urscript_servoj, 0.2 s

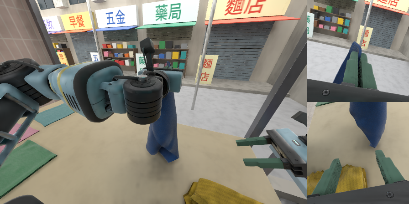R joints 86 55 -46 106 121 -69 -48, 490 -161 1061, 2 87 -50, 100 -1 2, 59. L joints 141 34 -93 126 18 -90 -87, 562 107 1277, 100 0 9, 0 -100 0, 3. Torso joints 412. Base. Head 20 28. Camera 197 31 1346, 83 30 -47, 34 -94 0
servoj([1.4959, 0.9589, -0.7992, 1.8484, 2.1067, -1.1995, -0.8352]) # right
rq_move(117) # right
servoj([2.4563, 0.5992, -1.6294, 2.1953, 0.3061, -1.5754, -1.5122]) # left
rq_move(247) # left
set_torso([0.412])
set_base([0.000, 0.000, 0.0000])
set_head([0.3474, 0.4890])

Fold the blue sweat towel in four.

servoj([1.3916, 0.9013, -0.7021, 1.8236, 2.0415, -1.2674, -0.8111]) # right
servoj([2.3419, 0.6008, -1.5756, 2.1799, 0.2591, -1.5741, -1.5548]) # left
rq_move(243) # left
set_torso([0.435])
